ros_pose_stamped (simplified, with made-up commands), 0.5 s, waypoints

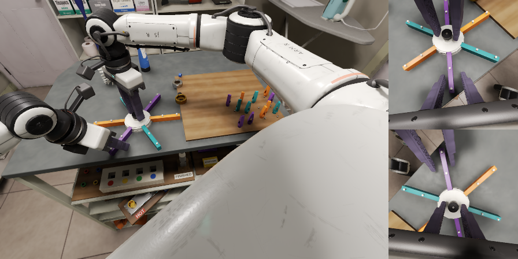R 559 -183 45, 0 0 -100, 100 10 0, 39. L 504 -82 20, 21 -38 -90, -88 -48 0, 40. Base. Head -42 50. Camera 127 -52 450, 47 -43 -77, -67 -74 0
right_pose: {position: {x: 0.5586, y: -0.1826, z: 0.0447}, orientation: {x: -0.672, y: -0.740, z: 0.000, w: 0.001}}
right_gripper: {position: 0.0389}
left_pose: {position: {x: 0.5039, y: -0.0816, z: 0.0196}, orientation: {x: 0.839, y: -0.496, z: 0.191, w: 0.112}}
left_gripper: {position: 0.0401}
base: {forward: 0.0000, left: 0.0000, turn_left: 0.000}
head: {pan: -0.737, tilt: 0.878}

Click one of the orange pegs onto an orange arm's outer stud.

right_pose: {position: {x: 0.5589, y: -0.1826, z: 0.0783}, orientation: {x: -0.672, y: -0.740, z: 0.000, w: 0.001}}
left_pose: {position: {x: 0.4952, y: -0.0647, z: 0.0602}, orientation: {x: 0.842, y: -0.497, z: 0.179, w: 0.107}}
base: {forward: 0.0000, left: 0.0001, turn_left: 0.000}
head: {pan: -0.735, tilt: 0.878}
